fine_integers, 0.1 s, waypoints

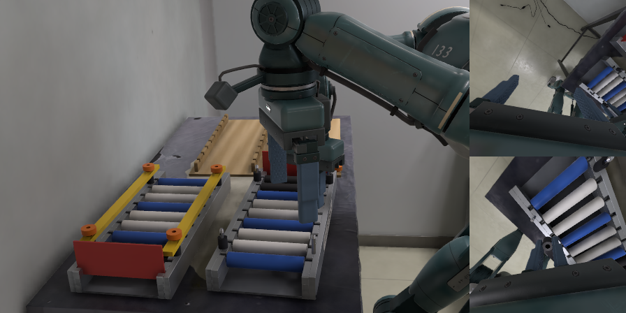R 346 108 136, 0 0 -100, 88 -47 0, 17. L 355 459 310, -1 0 -100, 35 -93 0, 110. Base. Camera 304 1087 590, 17 -92 -35, -98 -16 -6
34590,10806,13646,26928,16177,-90,1747,35512,45862,30977,-30876,-5662,83,11000,0,0,0

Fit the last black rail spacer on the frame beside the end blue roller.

34572,15670,12112,26439,16840,-1,1241,35496,45785,30935,-30886,-5663,85,11000,10,-26,-1
